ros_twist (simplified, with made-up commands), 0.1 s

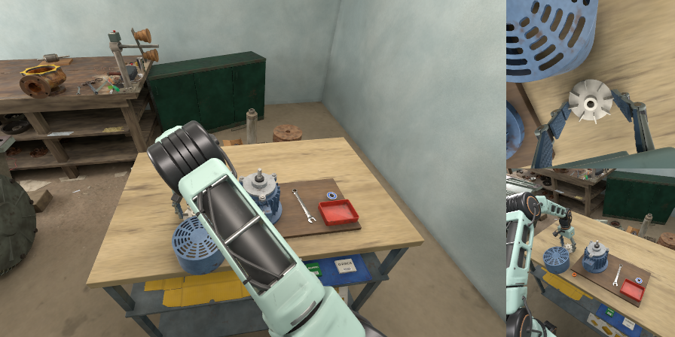R 582 277 19, 0 -1 -100, 1 100 -1, 93. Base. Head -7 40. Camera 5 125 709, 76 -9 -65, -11 -99 0

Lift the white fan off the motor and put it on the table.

twist: {linear: {x: 0.000, y: 0.000, z: 0.000}, angular: {x: 0.00, y: 0.00, z: 0.00}}
gripper: {position: 0.083}
cmd_vel: {linear: {x: 0.000, y: 0.000}, angular: {z: 0.00}}
head: {pan: 0.00, tilt: 0.00}
